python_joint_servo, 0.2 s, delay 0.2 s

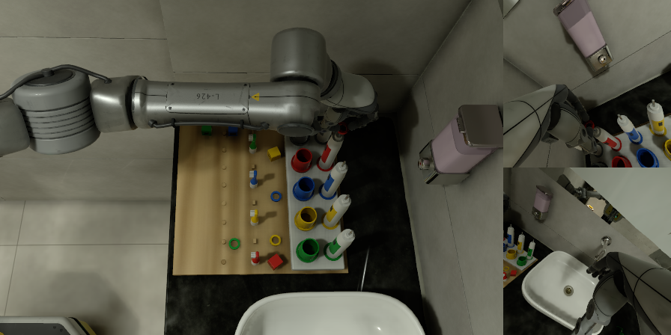R joints 92 31 -60 91 -120 95 -106, 619 61 388, 0 0 -100, 100 0 0, 104, tips 9 -10 133, 25 112 135, 7 113 135, -11 113 131. L joints 51 46 -25 55 44 -62 18, 822 528 194, 1 0 -100, -98 -20 0, 5, tips 17 -36 122, 19 -67 124, 7 -48 70, -11 -45 63. Torso joints 847. Camera 622 135 926, 4 39 -92, 100 0 5
right.servo_j([1.610, 0.542, -1.053, 1.597, -2.095, 1.654, -1.843])
right.gripper.move(0.104)
right.move_thumb(0.009, -0.010, 0.133)
right.move_index(0.025, 0.112, 0.135)
right.move_middle(0.007, 0.113, 0.135)
right.move_ring(-0.011, 0.113, 0.131)
left.servo_j([0.893, 0.797, -0.430, 0.965, 0.767, -1.091, 0.309])
left.gripper.move(0.005)
left.move_thumb(0.017, -0.036, 0.122)
left.move_index(0.019, -0.067, 0.124)
left.move_middle(0.007, -0.048, 0.070)
left.move_ring(-0.011, -0.045, 0.063)
torso.move(0.847)

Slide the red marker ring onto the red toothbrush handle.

left.servo_j([0.883, 0.781, -0.435, 0.938, 0.761, -1.057, 0.302])
left.gripper.move(0.000)
left.move_thumb(0.016, -0.040, 0.121)
left.move_index(0.018, -0.062, 0.122)
left.move_ring(-0.011, -0.046, 0.063)
